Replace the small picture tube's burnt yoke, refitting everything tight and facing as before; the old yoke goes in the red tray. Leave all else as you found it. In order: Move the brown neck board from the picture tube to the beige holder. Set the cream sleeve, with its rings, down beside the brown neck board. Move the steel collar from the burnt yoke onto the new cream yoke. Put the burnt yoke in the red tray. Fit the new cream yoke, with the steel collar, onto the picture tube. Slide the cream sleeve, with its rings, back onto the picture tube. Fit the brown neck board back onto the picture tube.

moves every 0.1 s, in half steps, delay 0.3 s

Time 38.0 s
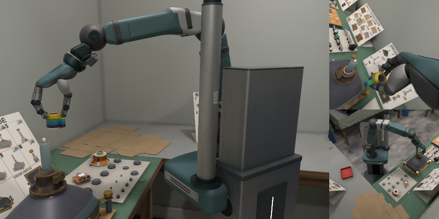C512 R422545431498600499404498473031t517522624i524568626m506567625e534480467

R494594565501512502500
R493596563500512500500t500536487m499484493
R493596563500514500500
R493596563500512500500
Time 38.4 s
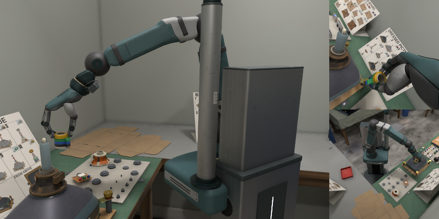C512 R420564444497600499402497482031t519521624i523568626m506566625e531481468

R494592560500512500500
R494588556500512500500
R494586548500510500500
R497588536
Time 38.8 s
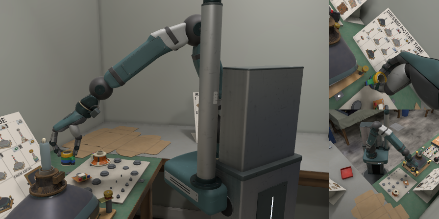C512 R419584455498600499400498491030t517522624i523568626m505567625e522484469

R499582523500504500500
R499566512t500536487i498479493
R501546506
R501532502
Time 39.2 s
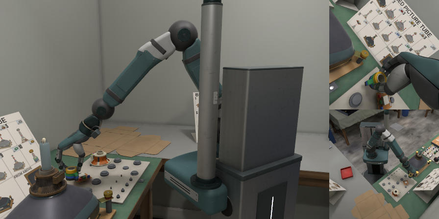C512 R418602463498600500400498497030t517522624i523568626m505567625e511488470

R501518502
R501508502
hold
R500500500
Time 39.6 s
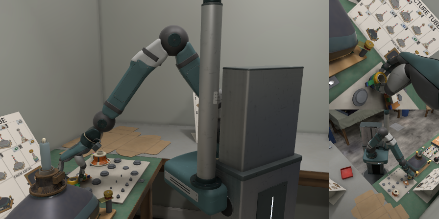C512 R418609463498600500400498497030t515522624i524567626m505567625e506491470

hold
Rt501521495i498489497m501490497
Rt500502500i500499500m500499500
R500498500t500498500i500502500m500502500
Rt500497500i500504500m499504500
R500490500t500496499i500507499m500506499
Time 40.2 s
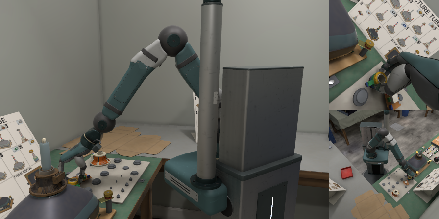C512 R418610463498600500400498497031t514521624i525567626m506567626e506491470

R500472500t501498500i499506500
R501450497t501501500i499503500m501503500
R502430492500498500500t501503500
R504422482500494500500i500499500m501500500
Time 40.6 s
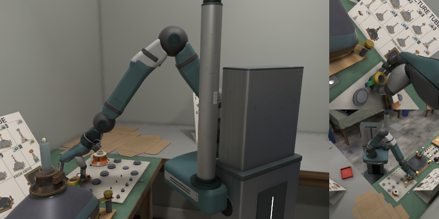C512 R418608463498600500400498497041t514517624i525573625m505573625e507490470

R504420469500492500500
R505420454500490500500t500501500
R505414443500488500500
R509408436500486500500
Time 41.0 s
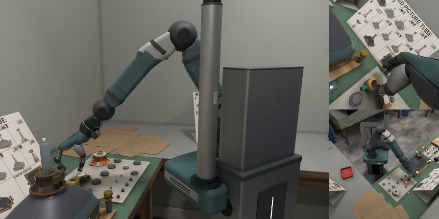C512 R419594461498600500400498495040t515519624i524574626m506574625e517485469

R510406433499486498500
R509408432499486498500
R508408430500486500500
R508408430500486500500
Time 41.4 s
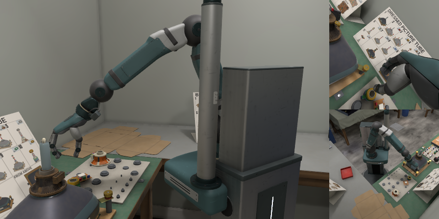C512 R420576450497600500401497486040t515520624i524574626m506574625e527482468

R509408427500486500500
R510418422499484498500
R511432410500482500500
R512450400500480500500
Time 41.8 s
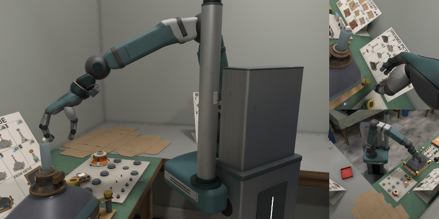C512 R421557436498600500403498476039t515520624i524574626m506574625e533481467

R513470398500480500500
R512492405500482500500
R510516422498486501500
R509540445498490501500
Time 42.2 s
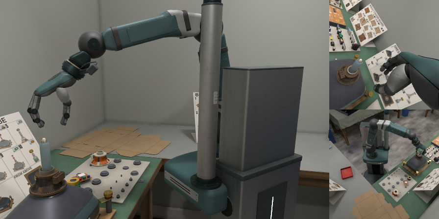C512 R423544418498600500407498463039t515520624i524574626m506574625e531481464

R506562469
R504576486
R501586497
R502580499
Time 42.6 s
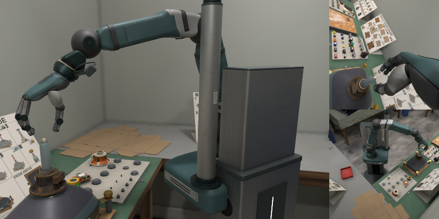C512 R425549405498600499411498455039t515520624i524574626m506574625e528482460

R500564500500500500500
R500544500
R501530502
R501520502
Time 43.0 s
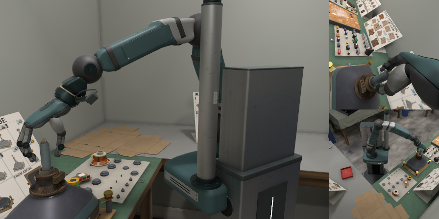C512 R425565404498600499411498455039t515520624i524574626m506574625e524484458

hold
hold
Rt500504500i500495500m500496501
hold
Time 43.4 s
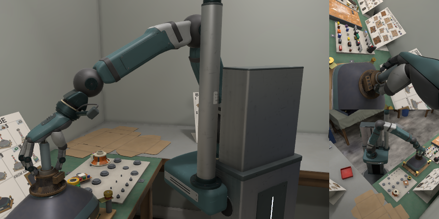C512 R425571404498600499411497455039t515520624i524574626m507574625e523484458

Rt500504500i500494500m500496500
Rt500504500i500499500m500495500
R502504499t500499500m500495500
Rm500495500
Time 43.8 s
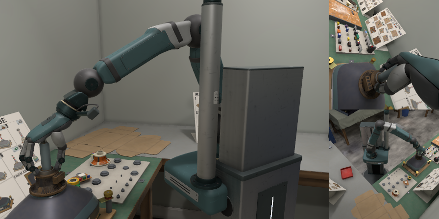C512 R425571404497600499411497455034t515522624i524570626m507571625e523484458

Rt500502500i500497500m500499500
Rt500507499i499496499m500499499
Rt501511498i499494499m500498499
Rt501512498m500496499
Ri499493498
R500496500
R500488500
R500468500
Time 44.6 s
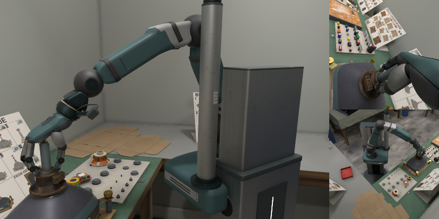C512 R425571404498600499411497455031t515523624i524571626m507568625e523484458

R501450502i499494499m500495498
R500430500
R500416500
R500412500
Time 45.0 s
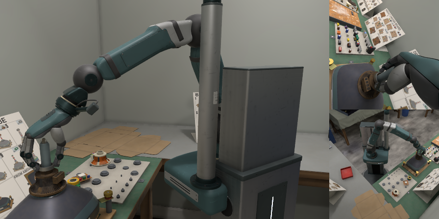C512 R425565404498600499411498455029t515524624i524569625m507568625e525484459

R500418504
R500436521500504500500
R501456540500508500500
R504478566500512500500
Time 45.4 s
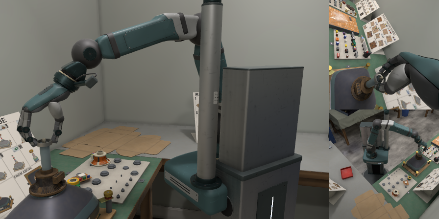C512 R425548404498600499411497455029t515524624i524568625m507567625e528482460

R503496585500516500500
R502510601500520500500
R501518611502522499500
R502528614502522499500
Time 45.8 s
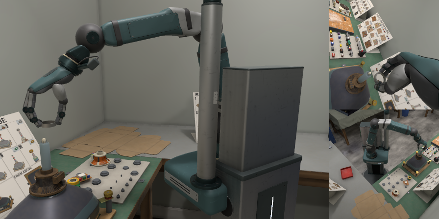C512 R426543416498600499408497462029t515524624i524568625m507567625e534481465

R502536613502522499500
R501542611502524499500
R499546612500524500500
R502548613500524500500
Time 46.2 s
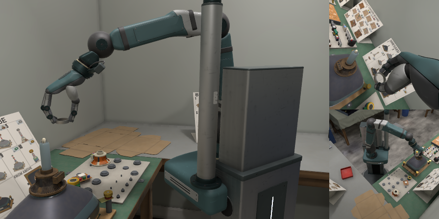C512 R426548438498600499403498477029t515524624i524568625m507567625e539480469

R502546613502524499500
R502546613502524499500
R502548613502524499500t500511498i500494499
R503548612501524502500
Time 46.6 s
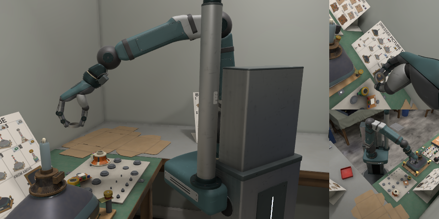C512 R427557459498600499400498494029t515524624i524568625m507567625e541479471

R503548612501524502500
R503548612502524499500
R502548613502524499500
R502548613500524500500
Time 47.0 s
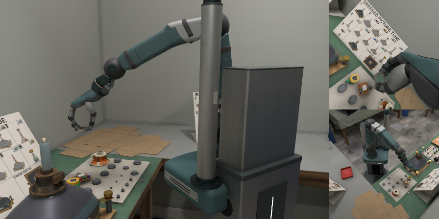C512 R427567480498600500401498511029t515524625i524568625m507567625e538480472

R503548612501524502500
R504548614503522501500
R505548611502522499500
R504552600502520499500
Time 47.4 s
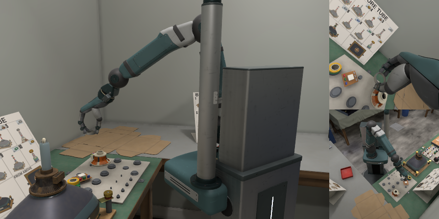C512 R427576502498600500404498528029t515524625i524568625m507567625e531481476

R504556584501516502500
R503556557501510502500
R503550530
R502532512
